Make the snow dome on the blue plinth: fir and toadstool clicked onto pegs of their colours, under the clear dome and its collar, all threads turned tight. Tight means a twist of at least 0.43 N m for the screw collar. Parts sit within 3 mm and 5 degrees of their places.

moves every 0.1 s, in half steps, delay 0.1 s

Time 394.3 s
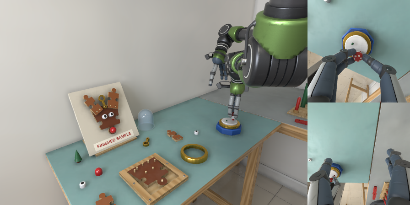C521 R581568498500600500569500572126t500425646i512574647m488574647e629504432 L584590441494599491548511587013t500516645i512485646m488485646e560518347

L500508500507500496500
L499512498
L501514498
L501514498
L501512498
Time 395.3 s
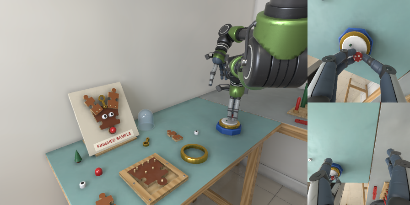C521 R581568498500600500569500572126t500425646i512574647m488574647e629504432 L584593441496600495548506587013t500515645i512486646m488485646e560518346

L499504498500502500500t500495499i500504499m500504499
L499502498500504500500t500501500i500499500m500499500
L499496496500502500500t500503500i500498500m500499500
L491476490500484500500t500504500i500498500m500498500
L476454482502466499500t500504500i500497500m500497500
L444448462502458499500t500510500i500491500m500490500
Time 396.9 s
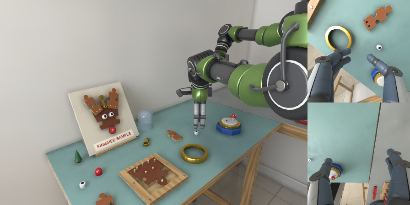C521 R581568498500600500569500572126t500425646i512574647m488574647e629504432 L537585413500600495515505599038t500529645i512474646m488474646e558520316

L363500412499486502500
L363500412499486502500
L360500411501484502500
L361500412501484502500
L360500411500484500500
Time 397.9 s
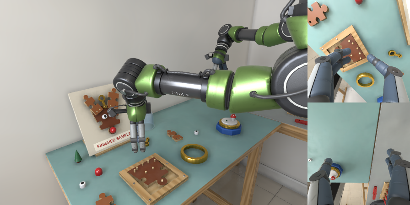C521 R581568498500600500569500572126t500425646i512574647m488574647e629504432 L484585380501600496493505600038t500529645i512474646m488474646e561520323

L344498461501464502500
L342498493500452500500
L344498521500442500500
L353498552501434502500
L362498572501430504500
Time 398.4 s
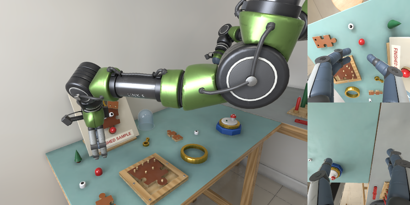C521 R581568498500600500569500572126t500425646i512574647m488574647e629504432 L453586376503600496465504594038t500529645i512474646m488474646e541519331

L376504583501432504500
L390510583501438504500
L420520562501454504500
L453526540501472504500
L480524518
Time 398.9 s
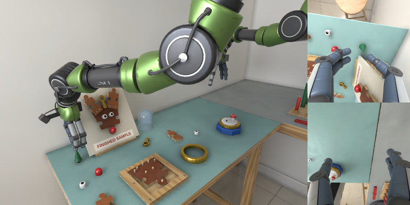C521 R581568498500600500569500572126t500425646i512574647m488574647e629504432 L431588390503600497431504572038t500529645i512474646m488474646e519512342

L496516507501494502500
L501508502
hold
L502500499
hold
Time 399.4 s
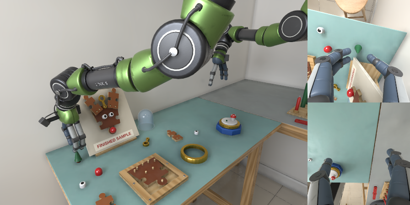C521 R581568498500600500569500572126t500425646i512574647m488574647e629504431 L429591392502600498428503569038t500529645i512474646m488474646e516509345

hold
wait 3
L504498499
L506496498
hold
hold
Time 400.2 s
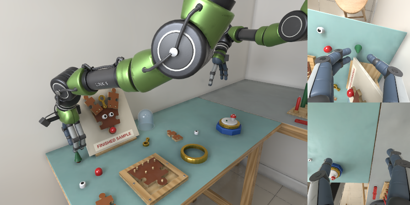C521 R581568498500600500569500572126t500425646i512574647m488574647e629504432 L430591392502600498428503569038t500529645i512474646m488474646e516510345

L502498499
L502498499
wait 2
L502514499t500495500i500505500m500505500
L502530499
L502546499502500499500t500495500
L500550500502500501500t500499500i500501500m500501500
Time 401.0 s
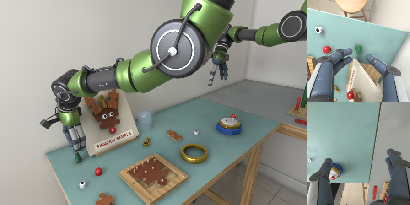C521 R581568498500600500569500572126t500425646i512574647m488574647e629504432 L430594392502600498428503569030t500524645i512477646m488477646e516509345

L499544498t500494498i500505499m500505499
L501536498t500498500i500501500m500501500
L501522498t500494499i500504499m500505499
Lt500501500i500500501m500501500
Lt500502501i500499501m500499501
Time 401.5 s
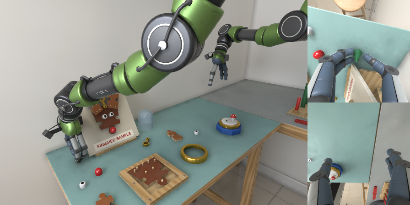C521 R581568498500600500569500572126t500425646i512574647m488574647e629504432 L429601392502600499428502569021t500519645i512481646m488481646e512507347

Lm500498501
Lt500501501
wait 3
L502498499500502500500t500495500i500506500m500505500
hold
L502498499500504500500t500495500i500506500m500505500
L502496499500504500500t500495500i500506500m500505500
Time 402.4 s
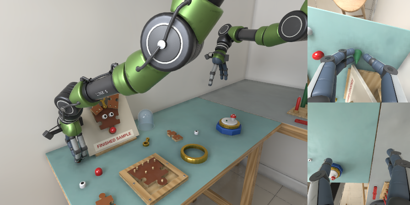C521 R581568498500600500569500572126t500425646i512574647m488574647e629504432 L430602392502600499428502570018t500518646i512483647m488483647e511506347

L502496499500504500500t500495500i500506500m500505500
L502492499500504500500t500499500i500506500m500506500
L501472498500506500500t500494497i500505498m500505498
L501444498500510500500t500488495i500508496m500508496
L503406497500514500500t500482491i500511494m500511494
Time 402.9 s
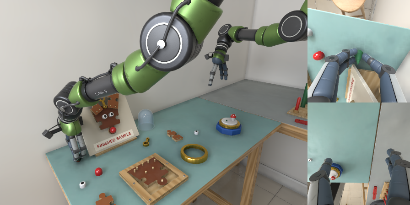C521 R581568498500600500569500572126t500425646i512574647m488574647e629504432 L429601392502600498430502572011t500516646i512489648m488487647e511507347

L506374498500518500500t500484493
L511354501500522500500t500484493i500512495m500513495
L522348504499524498500t500486494
L554370516498528499500
L591400528498532499500
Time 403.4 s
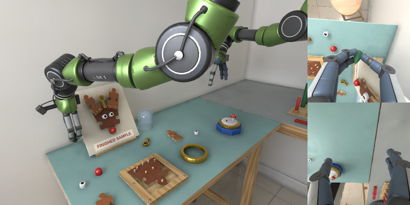C521 R581568498500600500569500572126t500425646i512574647m488574647e629504432 L430579392501600498439502580008t500513644i512489647m488487647e518511343

L623440538498534499500
L644468545499532498500
L652486546499532498500
L657494549499530498500
L657498549499530498500
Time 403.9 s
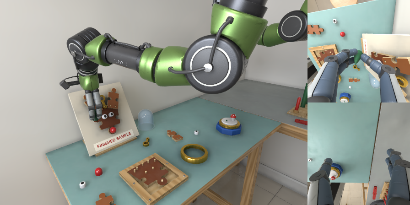C521 R581568498500600500569500572126t500425646i512574647m488574647e629504432 L452566399501600497457503590008t500513644i512489647m488487647e533516340

L655500550499530498500
L655500548499530498500
L655500548498530499500
L655498548498530499500m500514494
L655498548499530498500
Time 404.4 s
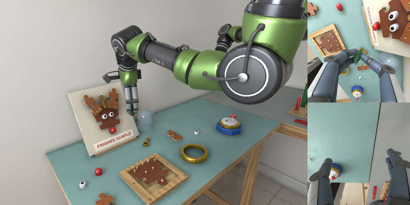C521 R581568498500600500569500572126t500425646i512574647m488574647e629504432 L482566409500600496477504597008t500513644i512489647m488487647e547520334

L655498548499530498500
L655500548499532498500
L655500548499532498500
L655498548499530498500
L655500548499530498500
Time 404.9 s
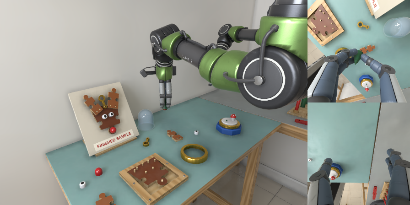C521 R581568498500600500569500572126t500425646i512574647m488574647e629504432 L511566419499600494497506600008t500513644i512489647m488487647e554520329

L655498548499530498500
L655498548499530498500
L655498550499530498500
L655498550499530498500
L655500548499530498500
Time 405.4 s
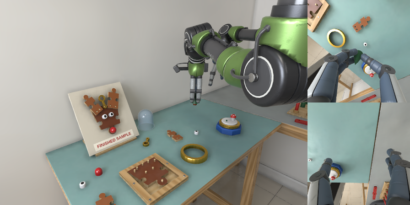C521 R581568498500600500569500572126t500425646i512574647m488574647e629504432 L541566428498600493517507598008t500513644i512489647m488487647e555520330

L653506548499530498500
L648518546499530498500
L621546539499524498500
L591572526502518499500
L552580514
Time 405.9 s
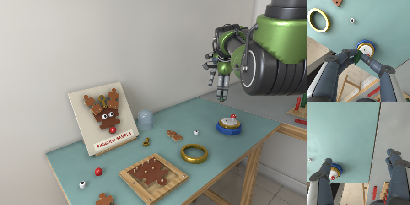C521 R581568498500600500569500572126t500425646i512574647m488574647e629504432 L570568438497600493537508593008t500513644i512489647m488487647e557519340

L524570506
L508546500501502498500
hold
hold
L499502498500500500500t500487495i500513494m500515493
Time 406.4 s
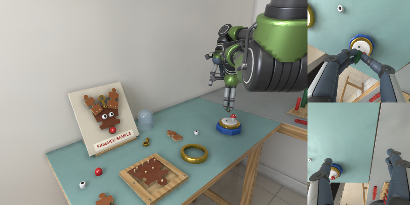C521 R581568498500600500569500572126t500425646i512574647m488574647e629504432 L577580440497600493541507591008t500513644i512489647m488487647e558519342

hold
hold
L497518497495500504500
L493536498491500507500
L493546498491500507500
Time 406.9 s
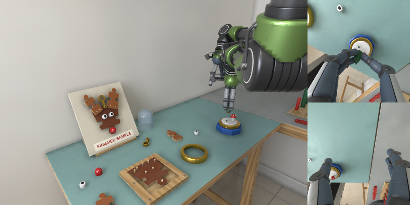C521 R581568498500600500569500572126t500425646i512574647m488574647e629504432 L577581440497600493541508591008t500513645i512489646m488487646e558519342

L496544499
L499530498
hold
hold
hold
